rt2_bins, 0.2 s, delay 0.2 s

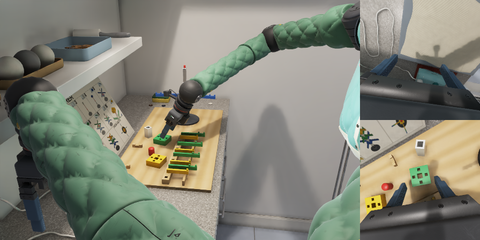R 714 -409 67, 48 -15 -87, -30 -95 0, 72. L 808 303 244, 0 0 -100, 0 100 0, 110. Base. Camera 489 787 642, 13 -91 -40, -99 -14 -2

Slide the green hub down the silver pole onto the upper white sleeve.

0 129 127 126 128 128 128 88 128 128 128 128 128 128 0 128 128 128
